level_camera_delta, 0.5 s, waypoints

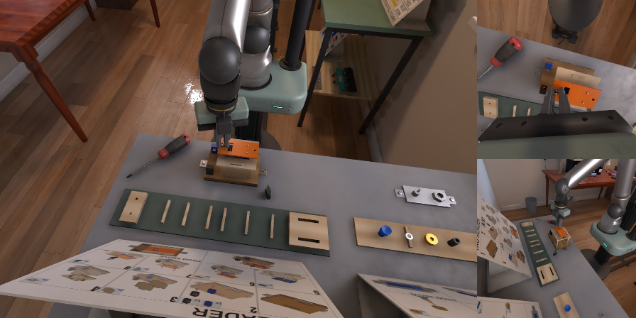R -25 492 414, 0 100 0, 98 0 20, 8. Camera 1359, 2 80 59, 100 -3 0

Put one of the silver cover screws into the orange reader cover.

R500499500500522500492
